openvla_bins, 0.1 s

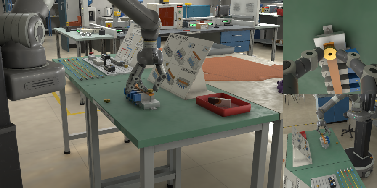R 38 -30 1488, 1 96 29, -98 6 -17, 21, tips 0 -23 176, 30 102 174, 0 21 178, -30 95 177. Camera 1289, -1 -96 -29

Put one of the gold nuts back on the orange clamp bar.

128 128 128 128 135 130 13 128 125 129 128 127 129 128 132 129 128 128 128
